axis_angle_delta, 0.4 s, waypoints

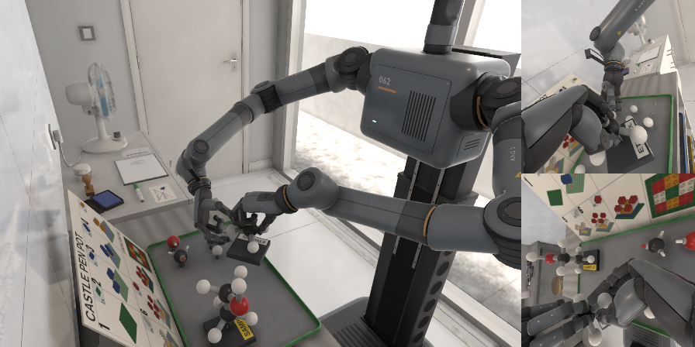R 555 -117 941, -52 83 -20, 61 20 -76, 39, tips 16 18 124, 26 73 125, 6 74 125, -13 42 61. L 513 -73 967, 12 -26 -96, -68 68 -27, 30, tips 15 -20 124, 25 -65 124, 6 -68 124, -14 -43 56. Base. Camera 838 536 1481, -44 -76 -47, -87 49 2

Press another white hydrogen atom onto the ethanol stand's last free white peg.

right position: 1.3 -2.1 0.6; rotation: -0.94 -0.35 -0.01 1.6; gripper: 4.8; thumb: 0.0 -0.6 0.0; index: 0.1 0.8 0.0; middle: 0.0 0.7 0.0; ring: 0.0 -0.2 0.6
left position: 1.7 0.3 -2.4; rotation: -0.08 0.11 0.99 6.2; gripper: 1.5; thumb: 0.9 -5.2 -2.5; index: -0.2 2.5 -1.1; middle: 0.0 2.7 -1.5; ring: 0.0 0.0 0.0
base: 0.0 0.0 0.0
